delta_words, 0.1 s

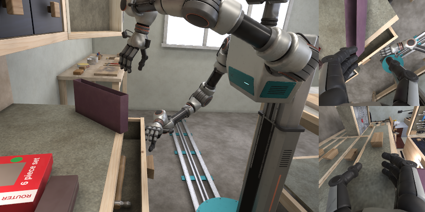R -8 559 960, -20 21 -96, -4 -98 -21, 47, tips 0 -33 145, 23 32 146, 0 32 146, -23 32 147. L -100 181 952, -20 98 4, 61 9 79, 69, tips 0 44 145, 23 -42 146, 0 -43 147, -23 -43 147. Camera 1337, 2 35 94, 100 -6 0

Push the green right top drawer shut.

R left 49 down 1 near 5 tipaway 1 cw 1 tipright 1 open 1t500500500i500500500m500500500r500500500 L left 2 down 1 near 1 tipaway 0 open 1t500500500i500500500m500500500r500500500
